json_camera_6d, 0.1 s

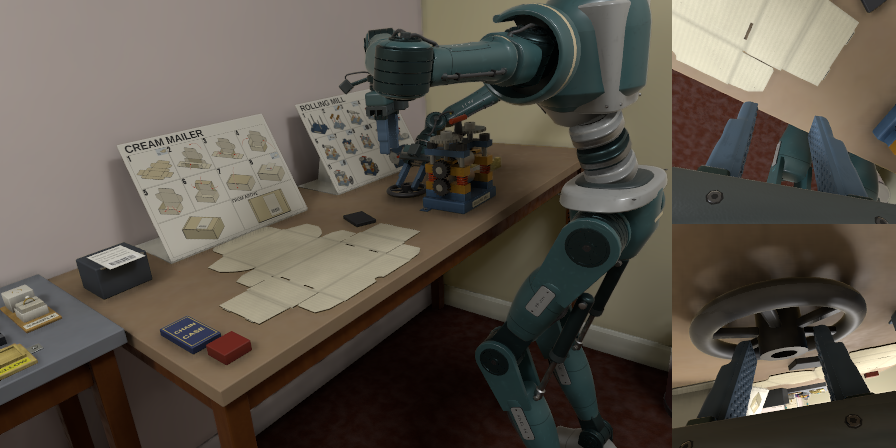R 209 -116 1538, -43 88 -21, 70 18 -70, 46. L 116 -171 1144, 11 93 34, 46 -35 82, 42. Base. Camera 471, -10 -93 -34
{"right": {"position": [0.209, -0.116, 1.538], "rotation": [0.574, 0.446, 0.686, 0.696, 0.176, -0.696], "gripper": 0.046}, "left": {"position": [0.116, -0.171, 1.144], "rotation": [-0.882, -0.066, 0.467, 0.458, -0.354, 0.815], "gripper": 0.042}, "base": [0.000, 0.000, 0.000]}

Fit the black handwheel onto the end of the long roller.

{"right": {"position": [0.209, -0.116, 1.539], "rotation": [0.574, 0.446, 0.686, 0.695, 0.177, -0.697], "gripper": 0.006}, "left": {"position": [0.116, -0.171, 1.144], "rotation": [-0.882, -0.066, 0.467, 0.458, -0.354, 0.815], "gripper": 0.042}, "base": [0.000, 0.000, 0.000]}
